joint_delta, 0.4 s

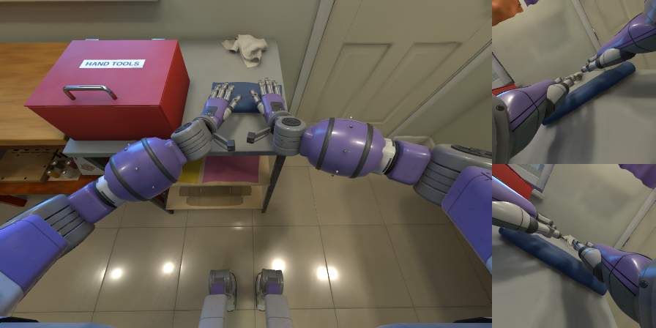R joints 72 35 -82 102 -12 -60 92, 573 -55 852, 45 12 -89, 89 1 45, 30, tips 55 104 75, 27 143 97, 4 154 102, -18 145 97. L joints 50 33 -54 106 -10 -50 65, 555 61 850, 43 -17 -89, -89 11 -45, 29, tips 56 -104 75, 27 -143 96, 4 -153 102, -18 -145 97. Torso joints 451. Base. Head 0 62. Camera 142 0 1316, 47 0 -88, 0 -100 0

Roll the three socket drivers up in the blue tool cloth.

R480493499480474513514501i500500500r500500500 L483492501477474523512501t500500500i500500500m500500500r500500499 B500500500
